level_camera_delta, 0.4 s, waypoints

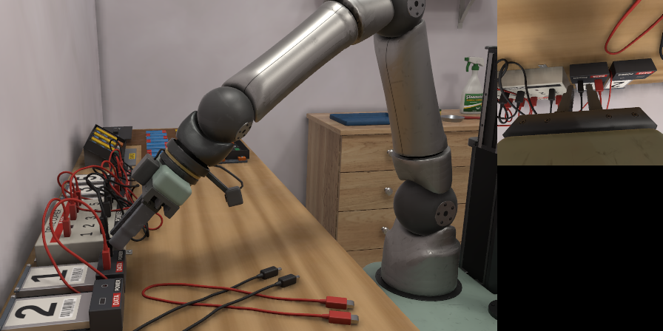R -178 275 672, -66 74 -14, 21 0 -98, 24. Camera 335, 0 25 97, 100 0 0

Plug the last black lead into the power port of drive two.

R567455501514488447500
